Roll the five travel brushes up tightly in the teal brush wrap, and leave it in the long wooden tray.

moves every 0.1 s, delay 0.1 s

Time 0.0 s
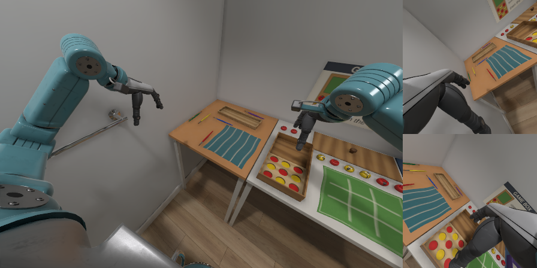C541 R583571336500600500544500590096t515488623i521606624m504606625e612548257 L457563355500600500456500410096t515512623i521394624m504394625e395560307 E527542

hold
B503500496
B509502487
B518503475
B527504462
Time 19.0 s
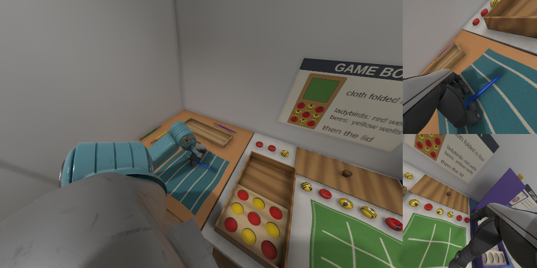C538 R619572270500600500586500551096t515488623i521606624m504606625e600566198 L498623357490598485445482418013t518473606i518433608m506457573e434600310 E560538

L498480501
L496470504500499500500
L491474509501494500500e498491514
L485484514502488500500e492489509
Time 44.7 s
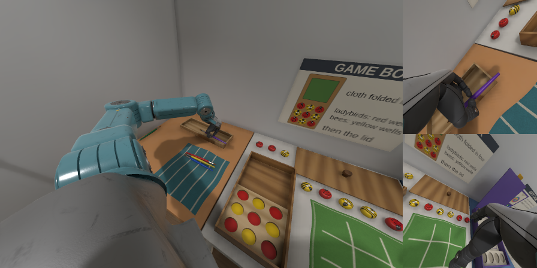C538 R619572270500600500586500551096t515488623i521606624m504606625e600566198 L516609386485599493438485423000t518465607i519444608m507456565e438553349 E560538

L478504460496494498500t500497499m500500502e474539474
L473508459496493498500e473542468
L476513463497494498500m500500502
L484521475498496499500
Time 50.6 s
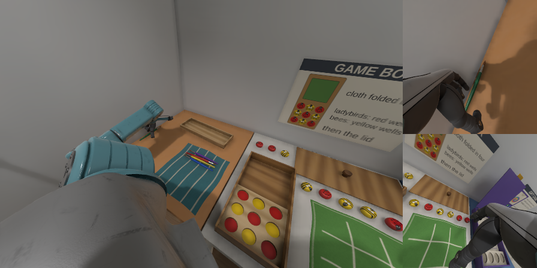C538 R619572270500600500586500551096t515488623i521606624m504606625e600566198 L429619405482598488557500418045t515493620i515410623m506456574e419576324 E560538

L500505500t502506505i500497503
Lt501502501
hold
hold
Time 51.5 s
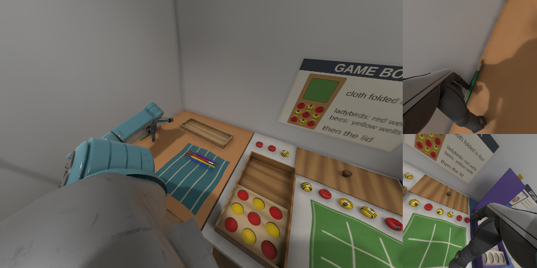C538 R619572270500600500586500551096t515488623i521606624m504606625e600566198 L429621405482598488557500418047t515495621i515410623m506456574e419576324 E560538

L499507497t500495492i501506493e497500497
L499507498t500494491i500504493e497500496
L500507498t501494492i500504493e499501497
L500506498t501494494i501505493
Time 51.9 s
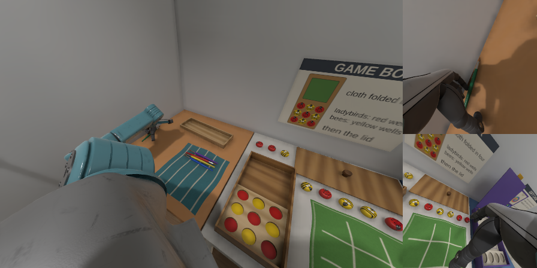C538 R619572270500600500586500551096t515488623i521606624m504606625e600566198 L429623404482598488557500418037t515488611i515418613m506456574e419576323 E560538

L500506498t501495496i501505495
L501505499t501495498i501505498
L501503499t501495499i501504500
Lt500495500i500505501
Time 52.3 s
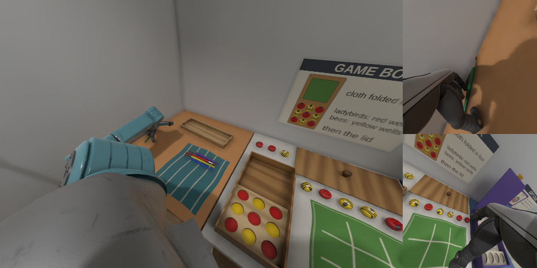C538 R619572270500600500586500551096t515488623i521606624m504606625e600566198 L429625403482598488557500418027t517482606i516424607m506456574e419577323 E560538

Li500505500
Lt500498500i501505500
Li500505500
Lt500499500i500504501
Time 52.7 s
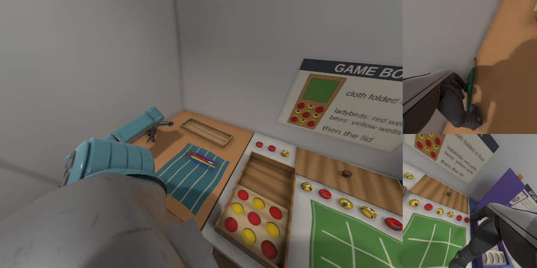C538 R619572270500600500586500551096t515488623i521606624m504606625e600566198 L429625403482598488557500418020t517477606i517429607m506456574e419577323 E560538

Lt500497500i500504501
Lt501497500i501504501
Lt501496500i501504501
Li501504501
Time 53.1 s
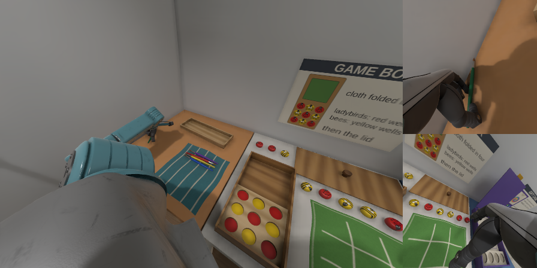C538 R619572270500600500586500551096t515488623i521606624m504606625e600566198 L429625403482598488557500418015t517475606i518434607m506456574e419577323 E560538

Lt500497500i500504501
Lt500497500i500504501
Lt500497500i500504501
Lt500497500i500504501
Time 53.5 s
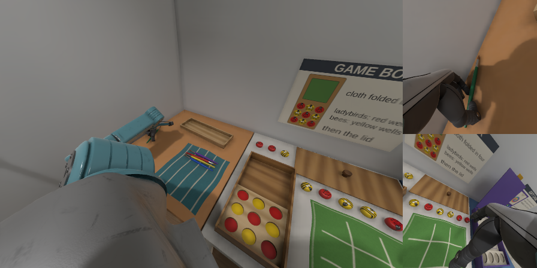C538 R619572270500600500586500551096t515488623i521606624m504606625e600566198 L429625403483598488557500418008t517470607i518439607m506456574e419577323 E560538

Lt500497500i500505501
Lt500496500
L500503499t500496500i500505501
Lt500498499i500502500
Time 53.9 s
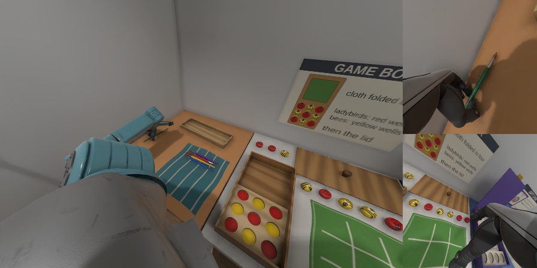C538 R619572270500600500586500551096t515488623i521606624m504606625e600566198 L429625403483598488557500418002t517467607i519443608m506456574e419577323 E560538

Lt500500499i500501499
Lt501498498i501503498m500500497
hold
Lt501497499m500500497
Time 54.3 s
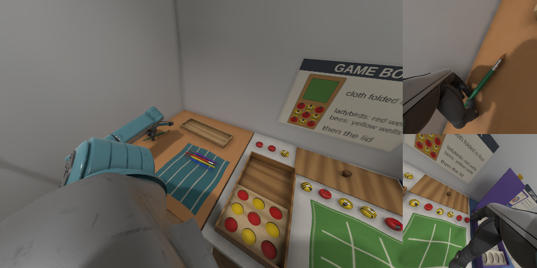C538 R619572270500600500586500551096t515488623i521606624m504606625e600566198 L429625403483598488557500418001t517466606i519445607m507456572e419577323 E560538

Lm500500497
Lm500500497
L500500500i500503500m500500497
L500497500
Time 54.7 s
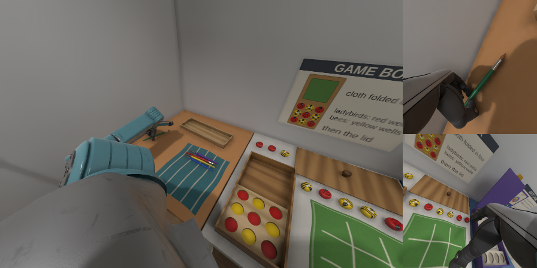C538 R619572270500600500586500551096t515488623i521606624m504606625e600566198 L429625403483598488557500418000t518466606i519445607m507456568e419577323 E560538

L500493500t500497499i500504499m500500497
L500490500
L501483500t500498499i500502499m500500499
L501472500m500500501
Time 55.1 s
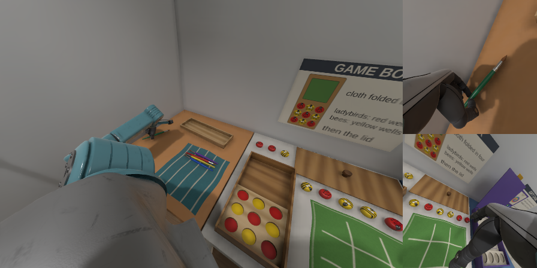C538 R619572270500600500586500551096t515488623i521606624m504606625e600566198 L429621403483598488557500418000t517466606i519445608m507456565e418576323 E560538

L507469497500503499500m500500502
L518475492499509498500
L529486487499514498500e495497496
L536495484498517497500
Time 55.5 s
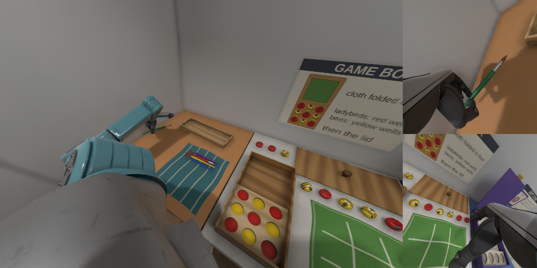C538 R619572270500600500586500551096t515488623i521606624m504606625e600566198 L436610400483598489547499412000t517466606i519445608m507456567e417574322 E560538

L540500483498518496500
L542501483498519496500
L542501483498519496500i501503499m500500501
L541501482498519496500
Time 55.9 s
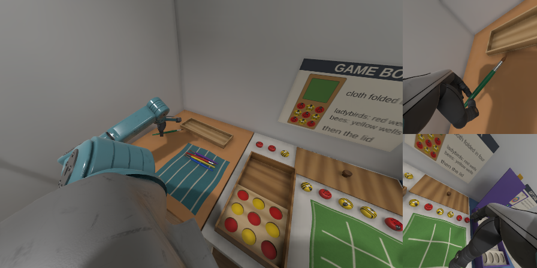C538 R619572270500600500586500551096t515488623i521606624m504606625e600566198 L454610393485599491521494402000t517466606i519445608m507456567e417576321 E560538

L542501482498519496500e501499503
L542501483497519496500
L541501483497519496500
L541500483498519496500i500503498m500500499
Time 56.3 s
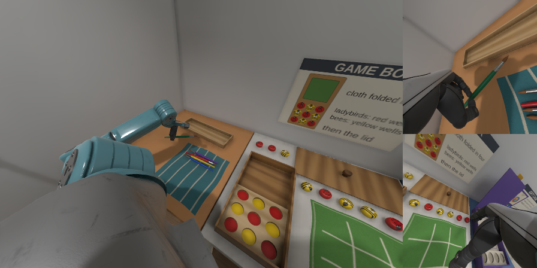C538 R619572270500600500586500551096t515488623i521606624m504606625e600566198 L471610385488599492493491401000t517466606i519445608m507456568e417575322 E560538

L541501482498519496500
L542501483498519496500
L542501483498519496500
L541500483498519496500m500500501e508493514
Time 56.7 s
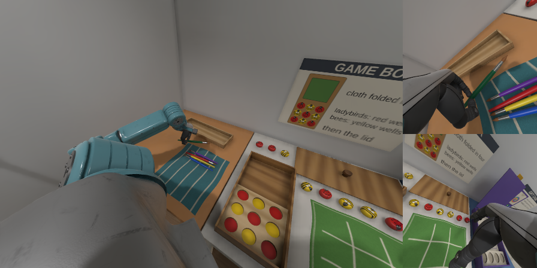C538 R619572270500600500586500551096t515488623i521606624m504606625e600566198 L489611378491599492466489407000t517466606i519445608m507456567e421574327 E560538

L537503484498518496500e507492513
L532508486498516496500
L523517491498511497500t501497499m500500499
L512526496i501504498m500500498
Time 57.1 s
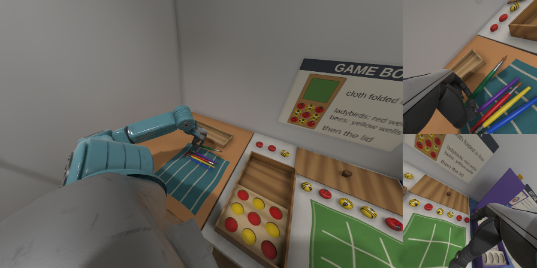C538 R619572270500600500586500551096t515488623i521606624m504606625e600566198 L503614372493599491445489417000t518466606i519445608m507456568e424572332 E560538

L504526498500501499500
L500517499i500503499
L500507500t500498499i500502499
Lm500500501
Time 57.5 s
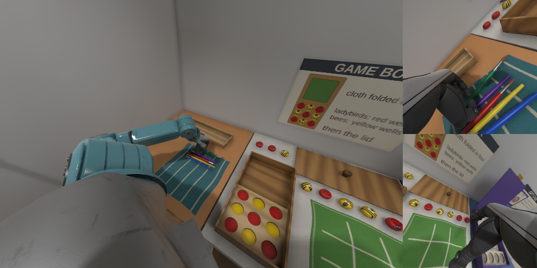C538 R619572270500600500586500551096t515488623i521606624m504606625e600566198 L504622372494599491444489418000t518466607i519445608m507456566e424574331 E560538

hold
Lm500500502
hold
L499500500500500501500
L495500502502500503500
L492500505504500505500
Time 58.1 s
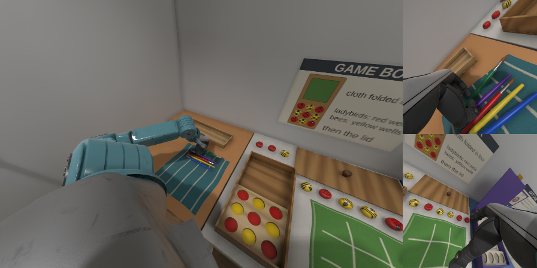C538 R619572270500600500586500551096t515488623i521606624m504606625e600566198 L503622372493599492444489418000t518466607i519445608m507456568e424574331 E560538

L490500506504500507500
L491501506504500507500
L494501503503500504500
L498500501
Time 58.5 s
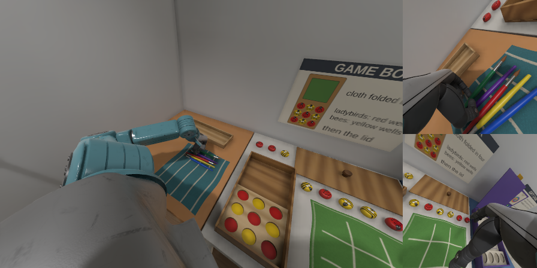C538 R619572270500600500586500551096t515488623i521606624m504606625e600566198 L499622375484599497445489417000t518466607i519445608m507456568e424572332 E560538

hold
hold
hold
Lt500499499i500501499
Lt500500499i500501500
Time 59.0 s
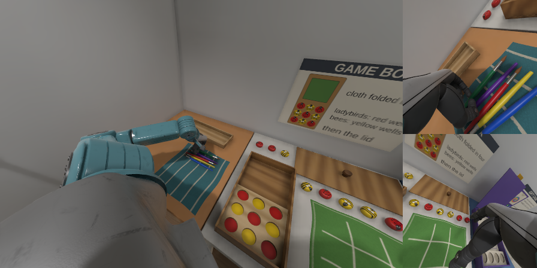C538 R619572270500600500586500551096t515488623i521606624m504606625e600566198 L499622375484599498445490417000t518466607i519445608m507456568e424572332 E560538

Lt500501500i500499500
Lt500502500i500498500
Lt500503501i500497500
Lt500507500i499491500m500500502
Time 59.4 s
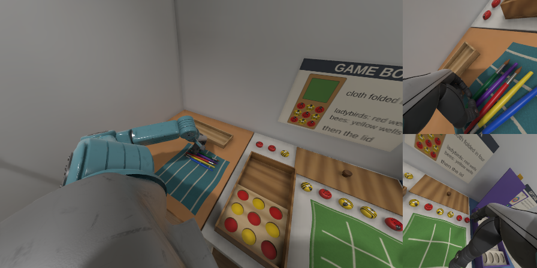C538 R619572270500600500586500551096t515488623i521606624m504606625e600566198 L499622375484599498445490417003t518467606i519443608m507456568e424572332 E560538

Lt500506501i499491500m500500504
Lt500503500m500500505
hold
hold
